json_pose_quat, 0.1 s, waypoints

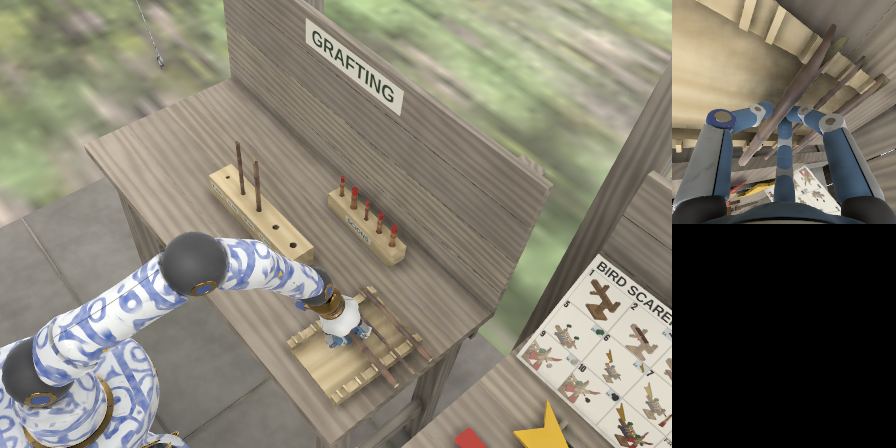R 638 -117 801, 38 -12 -92, 93 5 37, 13, tips 0 -22 147, 9 6 146, -8 6 146. Base. Camera 149 -638 2067, 39 49 -78, 82 -58 4
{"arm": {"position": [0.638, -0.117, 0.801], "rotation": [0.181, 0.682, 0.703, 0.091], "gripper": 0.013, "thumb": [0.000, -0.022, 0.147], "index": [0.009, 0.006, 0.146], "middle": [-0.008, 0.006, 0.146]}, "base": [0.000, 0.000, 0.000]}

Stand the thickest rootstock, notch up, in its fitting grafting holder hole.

{"arm": {"position": [0.638, -0.117, 0.807], "gripper": 0.000, "thumb": [0.000, -0.011, 0.142], "index": [0.001, -0.002, 0.140], "middle": [0.000, -0.002, 0.141]}}
